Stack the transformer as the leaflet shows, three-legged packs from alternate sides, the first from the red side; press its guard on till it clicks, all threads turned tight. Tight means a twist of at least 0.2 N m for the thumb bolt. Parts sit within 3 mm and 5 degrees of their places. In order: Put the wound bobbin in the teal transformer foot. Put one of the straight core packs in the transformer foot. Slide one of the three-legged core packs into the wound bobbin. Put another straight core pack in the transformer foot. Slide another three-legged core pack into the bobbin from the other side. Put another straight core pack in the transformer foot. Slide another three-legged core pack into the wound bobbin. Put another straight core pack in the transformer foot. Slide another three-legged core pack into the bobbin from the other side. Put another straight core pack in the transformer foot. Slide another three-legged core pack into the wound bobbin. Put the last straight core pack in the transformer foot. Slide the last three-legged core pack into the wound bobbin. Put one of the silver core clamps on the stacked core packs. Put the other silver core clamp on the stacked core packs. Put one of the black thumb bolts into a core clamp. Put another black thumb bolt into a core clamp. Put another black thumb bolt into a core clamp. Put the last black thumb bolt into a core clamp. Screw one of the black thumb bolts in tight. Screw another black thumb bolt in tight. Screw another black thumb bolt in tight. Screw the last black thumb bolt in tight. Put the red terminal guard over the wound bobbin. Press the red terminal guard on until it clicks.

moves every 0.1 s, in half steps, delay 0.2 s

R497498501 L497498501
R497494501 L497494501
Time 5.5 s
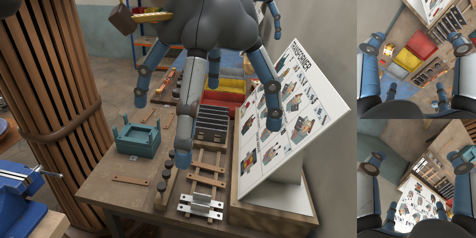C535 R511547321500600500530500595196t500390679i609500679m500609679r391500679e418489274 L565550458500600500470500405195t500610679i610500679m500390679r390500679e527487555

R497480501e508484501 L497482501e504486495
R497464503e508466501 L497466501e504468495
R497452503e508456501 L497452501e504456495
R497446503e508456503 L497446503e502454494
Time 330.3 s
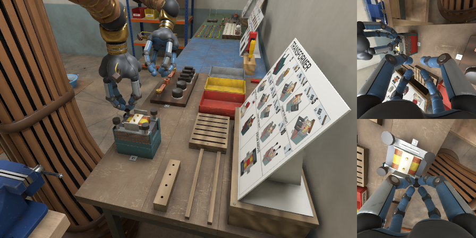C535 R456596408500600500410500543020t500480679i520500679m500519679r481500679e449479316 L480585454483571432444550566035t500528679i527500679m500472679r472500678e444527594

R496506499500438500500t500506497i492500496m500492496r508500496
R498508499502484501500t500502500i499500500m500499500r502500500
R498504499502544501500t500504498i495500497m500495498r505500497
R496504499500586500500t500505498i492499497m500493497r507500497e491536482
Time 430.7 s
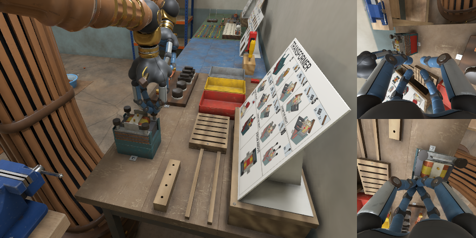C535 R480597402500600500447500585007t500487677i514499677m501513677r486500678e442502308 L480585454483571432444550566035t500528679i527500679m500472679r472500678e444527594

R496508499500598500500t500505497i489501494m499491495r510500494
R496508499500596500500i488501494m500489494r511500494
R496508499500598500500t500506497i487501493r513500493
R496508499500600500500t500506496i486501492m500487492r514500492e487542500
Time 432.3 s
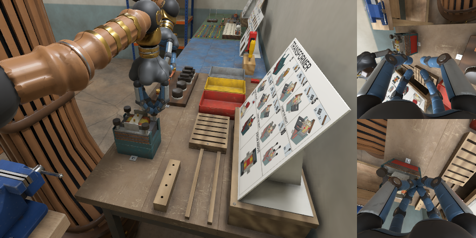C535 R480597402500600500571500430006t500488676i514499677m500513677r486500678e430537311 L480585454483571432444550566035t500528679i527500679m500472679r472500678e444527594

R497508501500532500500
hold
hold
R497500501500516500500e504490495
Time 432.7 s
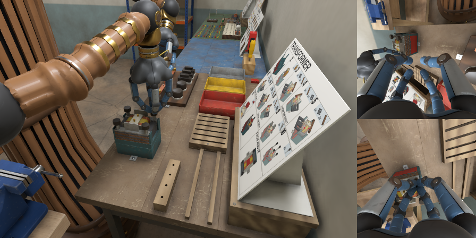C535 R480597402500600500526500404006t500488676i514499677m500513677r486500678e427545315 L480585454483571432444550566035t500528679i527500679m500472679r472500678e444527594

R497494501500522500500t500505496i487501492m500488492r513500492e510474489
R497492501503480499500t500497500i499501498m500500498r501500498e514460484
R496492501503430499500t500492502i505501501m500506501r495500501e517450481
R496492499500406500500t500492503i507500502m501507502r494500501e519446481
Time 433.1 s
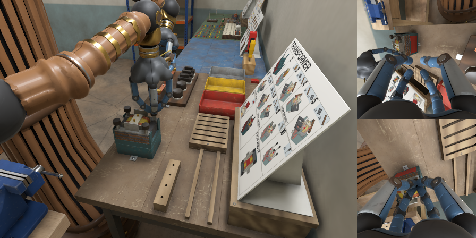C535 R480597402500600499521499402006t500488676i514499677m500514677r486500678e429540313 L480585453482571432444550566035t500528679i527500679m500472679r472500678e444527594

R498496499500402500500r494500502e519450488
R498500499502402501500i503500501m500503501r497500501
R497500497502402501500e515452488
R497498497500404500500
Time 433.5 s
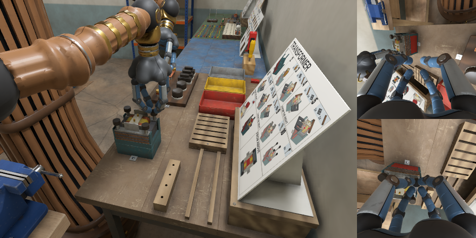C535 R480596403500600500579499439020t500480679i520500679m500520679r480500679e433529310 L480585454483571432444550566035t500528679i527500679m500472679r472500678e444527594

R498498499500410500500
R498498499500416500500e507482498
R498498499500412500500
R496500499500406500500
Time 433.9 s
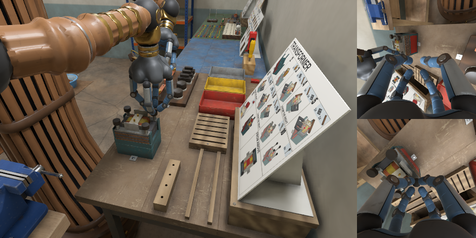C535 R480596402500600500600500506021t500480679i520500679m500520679r480500679e436520308 L480585454483571432444550566035t500528679i527500679m500472679r472500678e444527594

R496500499500404500500
R497498497500406500500e513458498
R499498497500406500500
R498498499500406500500
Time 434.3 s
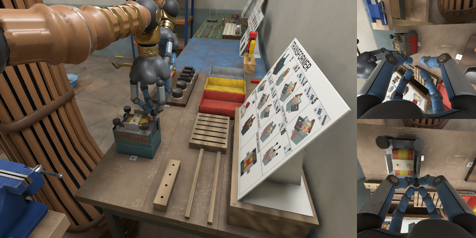C535 R480596402501600500577500564021t500480679i520500679m500520679r480500679e437515308 L480585454483571432444550566035t500528679i527500679m500472679r472500678e444527594

R496498499499406502500e513468505
R496498499499406502500e514460503
R498498499502406501500
R498498499500406500500
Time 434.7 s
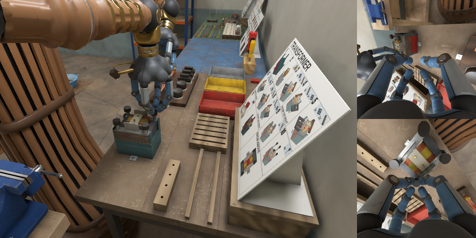C535 R480596402500600499515501599021t500480679i520500679m500520679r480500679e440507308 L480585454483571432444550566035t500528679i527500679m500472679r472500678e444527594

R496498499500408500500e511470506
R497498497500408500500
R498500499500406500500e511468506
R498500499500406500500
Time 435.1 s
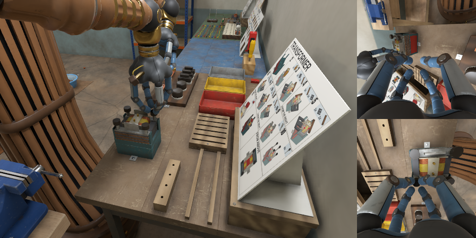C535 R480596402500600500445500584021t500480679i520500679m500520679r480500679e442499309 L480585454483571432444550566035t500528679i527500679m500472679r472500678e444527594

R498498499500406500500
R496498499502408501500t500502500i498500500m500499500r501500500e504476501
R497506497502426501500t500505500i495500500m500495500r505500500
R499512497501454498500
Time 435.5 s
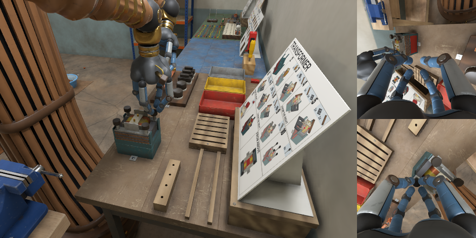C535 R480596402500600499403500526021t500480679i520500679m500520679r480500679e444493310 L480585454483571432444550566035t500528679i527500679m500472679r472500678e444527594

R496512499501508498500t500501500i498500500m500498500r502500500
R496506499500562500500t500504498i493499496m500493496r507500496e498520499
R496508499500590500500t500504497
R498506499500596500500i493501496
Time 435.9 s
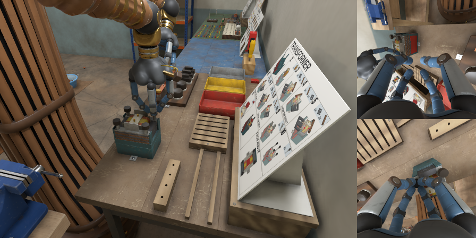C535 R480597402500600500400500502015t500483679i517500679m501517679r483500679e445492310 L480585454483571432444550566035t500528679i527500679m500472679r472500678e444527594

R496506499500598500500m499495497e491536495
R496506499500598500500r505499497
R496506499500596500500e491538497
R496504499500596500500
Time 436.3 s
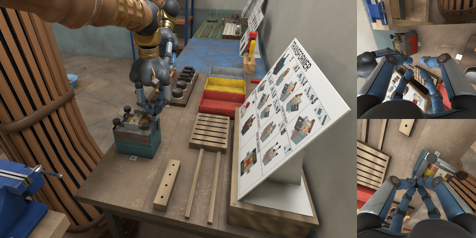C535 R480598402500600500427500568014t500484678i517499678m501517678r484500678e443499309 L480585454483571432444550566035t500528679i527500679m500472679r472500678e444527594

R498506499500596500500e491536497
R498506499500598500500
R498504499501598498500
R496504499501598498500e486540497
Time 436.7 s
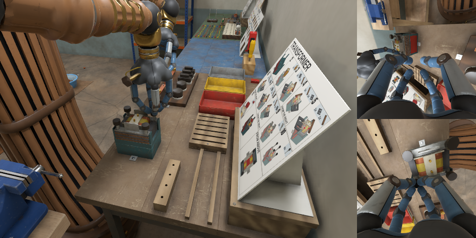C535 R480598402500600500481500598014t500484678i517499678m501517678r483500678e441505308 L480585454483571432444550566035t500528679i527500679m500472679r472500678e444527594

R498504499500598500500
R498506499500600500500
R498504499500602500500e486546504
R498504499501600498500
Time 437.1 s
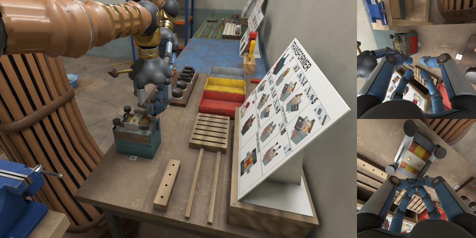C535 R480598402500600500560500580013t500484678i517499678m500517678r483500678e437516308 L480585454483571432444550566035t500528679i527500679m500472679r472500678e444527594

R498504499501600498500e483546505
R498504499500602500500
R498504499500602500500e482550509
R498504499501602498500
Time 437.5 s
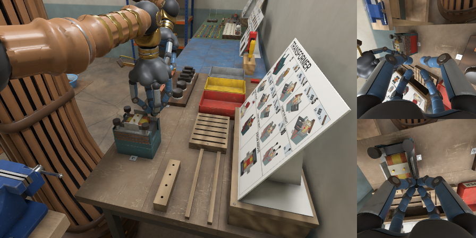C535 R480598402500600500599500517013t500484678i516499678m500516678r484500678e434526309 L480585454483571432444550566035t500528679i527500679m500472679r472500678e444527594

R498504499501600498500i494503497m499496498r506498497e481552512
R496504499500600500500
R496506499500602500500e480556521
R496508499500604500500i496501498m499496498r505499498
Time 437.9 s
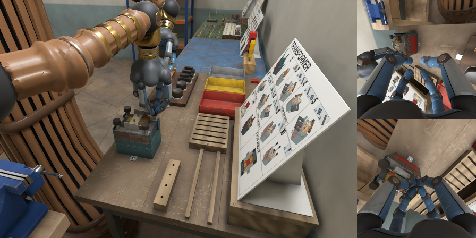C535 R480597402500600500588500453011t500485677i515498677m501516677r484502678e431534310 L480585454483571432444550566035t500528679i527500679m500472679r472500678e444527594

R496508499500594500500t500502499i495502497m499495497r506498497e479552523
R496508499500554500500t500503499i493502497m499494497r507497497
Ri492503496m498493497r508496496
Rt500504498i491503495m498492496r509496495
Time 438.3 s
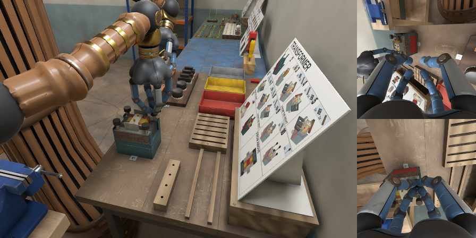C535 R480597402500600500529500404008t500487676i514497677m502514676r485504677e426546315 L480585454483571432444550566035t500528679i527500679m500472679r472500678e444527594

Ri490503494m498491495r510496494
R496506499500500500500i490503495
R496498501500490500500t500499499i496503497m498496497r505496497e517468489
R496492501500476500500t500493502i504503501m498504501r496496501e526442479
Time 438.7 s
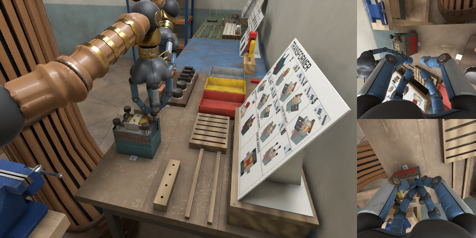C535 R480597402500600500527500404007t500488676i514497677m502514677r485504677e426546315 L480585454483571432444550566035t500528679i527500679m500472679r472500678e444527594

R496490499500456500500t500489503i509502502m498509502r492496502e522448484
R496492499500444500500i510501503m499510503r491498502e515462488
R498498499500440500500i507500502m500506502e512468489
R496502499500446500500
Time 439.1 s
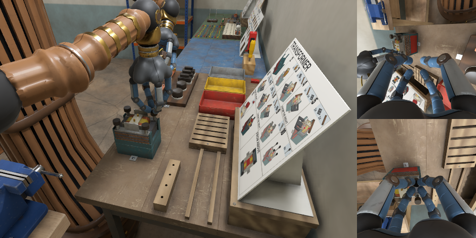C535 R480596402500600500555500417023t500478679i521500678m500521678r479500678e430535311 L480585454483571432444550566035t500528679i527500679m500472679r472500678e444527594

R499506497500470500500r499500500
R499512497
R498514499
R496512499
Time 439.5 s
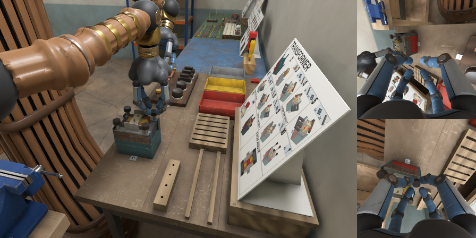C535 R480598402500600499575499434027t500477679i524500679m500523679r476500679e431532310 L480585454483571432444550566035t500528679i527500679m500472679r472500678e444527594

R496506499
hold
Rt500501500i498500500m500499500r501500500
Rt500505500i494500500m500495500r505500500
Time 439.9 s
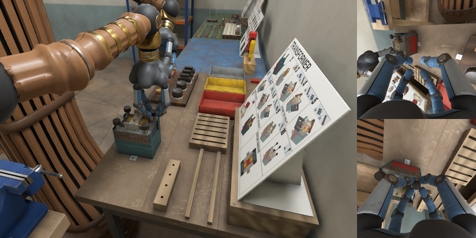C535 R480600402500600500575500433027t500477679i524500679m500523679r476500679e431533311 L480585454483571432444550566035t500528679i527500679m500472679r472500678e444527594

hold
Rt500505500i494500499m500494500r505500500
Rt500502499i496500498m500496498r503500499
Rt500512493i481500489m500482489r517500490
Rt500521486i468500478m500469478r530500479
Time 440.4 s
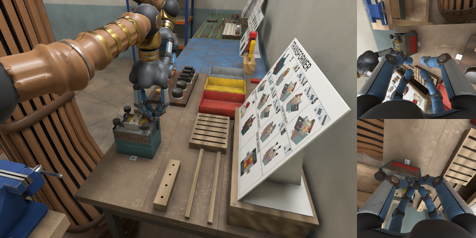C535 R480599402500600500574500433020t500480680i520500680m500520680r480500680e431533310 L480585454483571432444550566035t500528679i527500679m500472679r472500678e444527594

Rt500526482i462500472m500463472r536500473
Rt500525483i463500473m500464473r535500474
R498498499500512500500m500464474r535500475
R498498499500530500500
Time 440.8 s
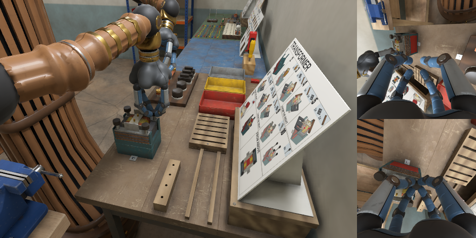C535 R480600402500600500574500433017t500482678i518500678m500518678r482500678e431533310 L480585454483571432444550566035t500528679i527500679m500472679r472500678e444527594

R498496499500540500500e494516504
R498496499500542500500
R498498499501540498500
R498498499501538498500
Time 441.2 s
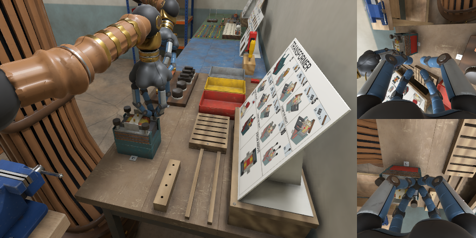C535 R480600402500600500557500418017t500482678i518499679m502518678r482501678e430536311 L480585454483571432444550566035t500528679i527500679m500472679r472500678e444527594

R498496499500536500500i463502473m497464474r534497475e497514508
R498496499500534500500
R498498499500530500500i463504473m495464474
R498496499500526500500
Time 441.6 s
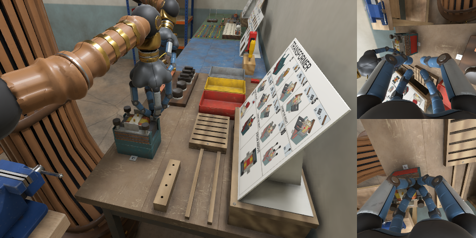C535 R480600402500600500532500405017t500482678i518498679m503518678r482502678e428541313 L480585454483571432444550566035t500528679i527500679m500472679r472500678e444527594

R498496499500522500500i463505473r534495476
R498498499500518500500
R498496499500514500500
R498496499500512500500m494464474r534494476e502500501
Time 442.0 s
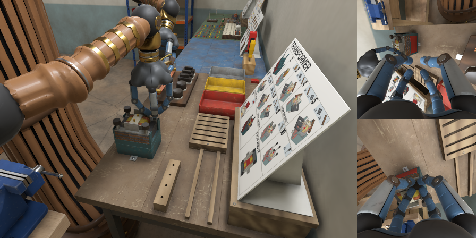C535 R480600402500600500514500401017t500482678i518498679m503518678r482502678e426544314 L480585454483571432444550566035t500528679i527500679m500472679r472500678e444527594

R498498499500510500500
hold
hold
Ri463506473m493464474r534492476
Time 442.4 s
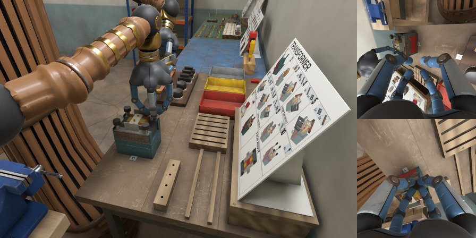C535 R480600402500600500507500400017t500482678i518498679m502518678r482503678e426545314 L480585454483571432444550566035t500528679i527500679m500472679r472500678e444527594

hold
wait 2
R498496499t501517490i475504484m496475484r523496485 L493504478
R498490499t500504498i494501497m499494497r506498497 L487510457
R498472499t500499500i501500500m500501500r499500500 L481516438
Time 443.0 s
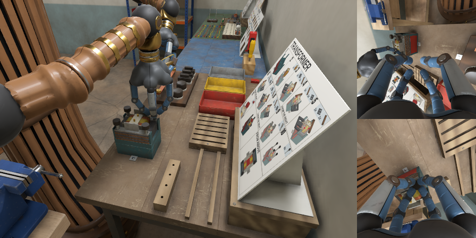C535 R480600402500600500507500400017t500482678i518498679m502518678r482502678e426545314 L480585453483571432443550566035t500528679i527500679m500472679r472500678e444527594

R497454497501500498500t500499500i501500500m500501500r499500500 L478518429
R492454493504488495500t500498500i502500500m500502500r499500500 L482514443
R488472487507474492500t500496500i505501500m499504500r496499500e483482471 L487508464
R484486478506468489500t500496500i504501500r496498501e467484461 L491502482
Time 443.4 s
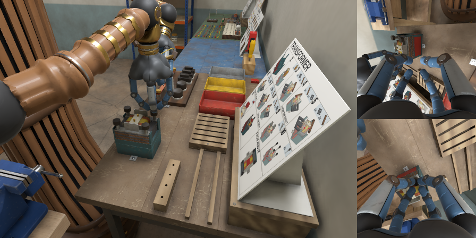C535 R480593402501600501509501400019t500481678i519498679m502519678r481502678e427543314 L477589440482571432444550566035t500528679i527500679m500472679r472500678e453533587

R481494470505468487500m498503500e454490456
R479498469505468485500r498499501e444494455
R481500470505468485500e440494454
R481500470505468485500e439492457
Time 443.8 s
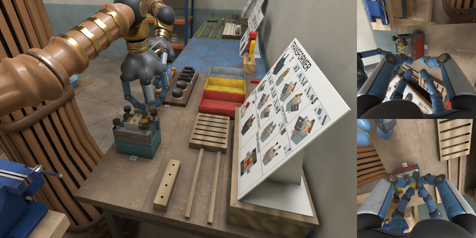C535 R477591397509599506532503405027t500477678i523499679m501523678r478501679e420540306 L476590436482571432444550566035t500528679i527500679m500472679r472500678e456535583

R480498467505468485500e432490457
R480498467505468485500e430490459
R481498468505468485500e428490462
R481500470505468485500i500501500e426488464
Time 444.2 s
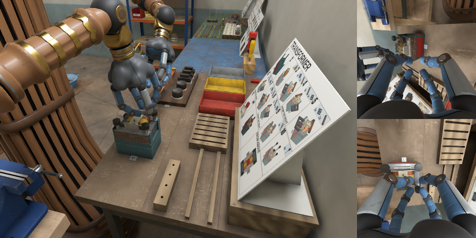C535 R474591391519597513555501417028t500477678i523499679m500524679r477500679e406538296 L476590436483571432444550566035t500528679i527500679m500472679r472500678e455535584

R481500470505468485500e425484467
R481498468505468485500e423484471 L498500499
R481498468507468486500e423482473
R481500468507468486500
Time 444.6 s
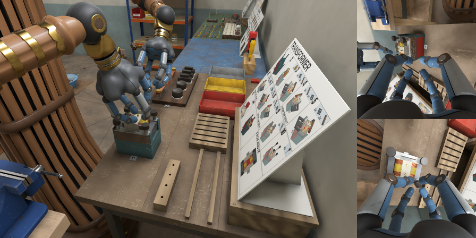C535 R470591384526594523574496433028t500477678i523500679m500524679r477500679e390536288 L476590436483571432444550566035t500528679i527500679m500472679r472500678e456535584

R481500468505468485500
R481498468505468485500
R481498470505468485500
R483500471505468485500
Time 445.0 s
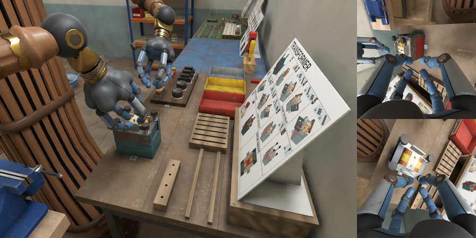C535 R467591377529590533588489453028t500477678i523500679m500524679r477500679e372531283 L476590436483571432444550566035t500528679i527500679m500472679r472500678e456535583

R483500469505468485500
R483500469505468485500e453470490
R483498469505468485500
R485500469505468485500
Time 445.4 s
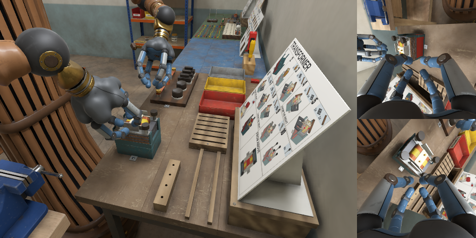C535 R463590371530584544595479475028t500477678i523500679m500524679r477500679e358526280 L476590436483571432444550566035t500528679i527500679m500472679r472500678e456535583

R485500471505468485500
R485500471505468485500
R485498471505468485500
R485498471503468484500
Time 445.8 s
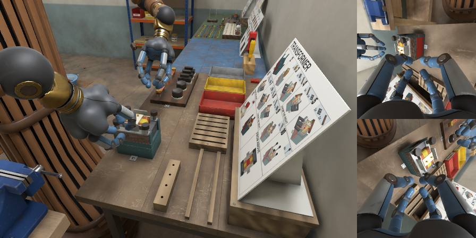C535 R460590365528579555595468498028t500477678i523500679m500524679r477500679e349522279 L476590436483571432444550566035t500528679i527500679m500472679r472500678e456535583

R485500469503468484500
R485500471505468485500
R486500474505470485500
R489500482504476489500
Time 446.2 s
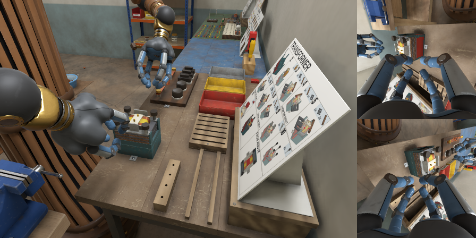C535 R456590357522573565587455521028t500477678i523500679m500524679r477500679e342525281 L476590436483571432444550566035t500528679i527500679m500472679r472500678e456535583

R493500489502484494500
R495500496
hold
hold
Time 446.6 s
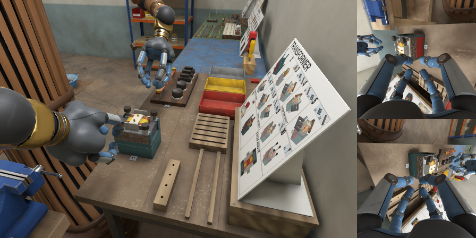C535 R455590354517570569581450531028t500477678i523500679m500524679r477500679e342527282 L476590436483571432444550566035t500528679i527500679m500472679r472500678e456535583

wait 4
L499500504
hold
hold
hold
